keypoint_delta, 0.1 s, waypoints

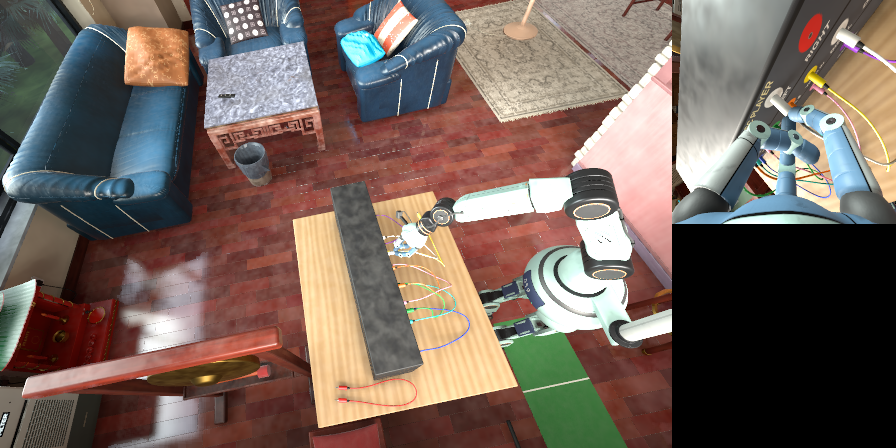R 124 1023 483, -56 82 -11, 81 57 15, 20, tips 0 29 102, 7 11 146, -6 11 147. Base. Camera 1254, -8 86 51, 100 9 0

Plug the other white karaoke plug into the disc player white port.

R493502498510506502485489498t500500500i486490491m514489491 B500500500
